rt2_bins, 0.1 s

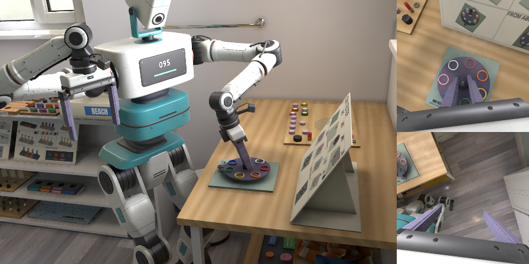R 262 -359 304, 0 0 -100, 0 -100 0, 128. L 419 108 49, 17 28 -95, 85 -52 0, 26. Base. Camera 1287 -889 748, -68 61 -40, 69 72 -7

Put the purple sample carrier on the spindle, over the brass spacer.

0 128 128 128 128 128 128 0 128 128 127 128 128 128 223 128 128 128
